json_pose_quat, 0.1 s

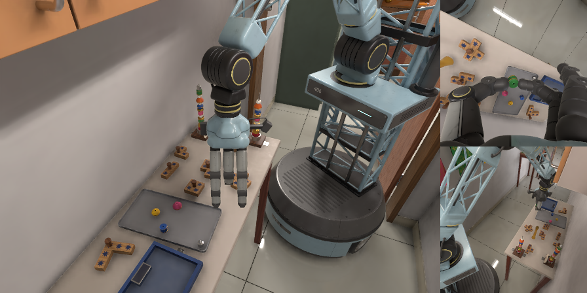R 727 133 846, 6 13 -99, 56 82 14, 15, tips 0 -21 158, 30 95 176, 0 18 160, -30 95 176. Base. Camera 1022 551 1357, -42 -65 -63, -84 55 -1
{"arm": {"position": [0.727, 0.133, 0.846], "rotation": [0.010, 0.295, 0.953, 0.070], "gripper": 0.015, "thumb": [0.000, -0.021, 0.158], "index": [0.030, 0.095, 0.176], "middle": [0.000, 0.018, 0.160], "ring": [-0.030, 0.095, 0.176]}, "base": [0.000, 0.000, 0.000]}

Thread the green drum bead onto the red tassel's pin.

{"arm": {"position": [0.677, 0.107, 0.862], "rotation": [0.010, 0.366, 0.928, 0.066], "gripper": 0.001, "thumb": [0.000, -0.017, 0.156], "middle": [0.000, 0.013, 0.158], "ring": [-0.030, 0.094, 0.176]}}
